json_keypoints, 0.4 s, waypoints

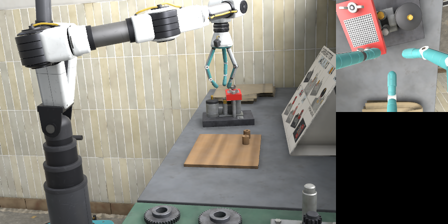R 620 178 134, -1 0 -100, -71 70 0, 39, tips 0 -27 200, 22 13 199, -22 13 199. Base. Camera 555 -1408 468, -10 96 -26, 99 8 -7
{"arm": {"points": [621.3, 177.6, 254.0, 641.5, 156.8, 133.8, 599.2, 198.3, 134.1], "thumb": [0.0, -27.3, 199.8], "index": [21.6, 13.0, 199.3], "middle": [-22.0, 12.9, 199.2]}, "base": [0.0, 0.0, 0.000]}

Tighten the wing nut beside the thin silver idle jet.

{"arm": {"points": [642.9, 184.4, 253.3, 663.6, 166.8, 133.1, 620.4, 202.9, 133.6], "thumb": [0.0, -22.2, 198.6], "index": [21.1, 13.2, 199.2], "middle": [-22.6, 13.7, 199.2]}, "base": [0.0, 0.1, 0.000]}
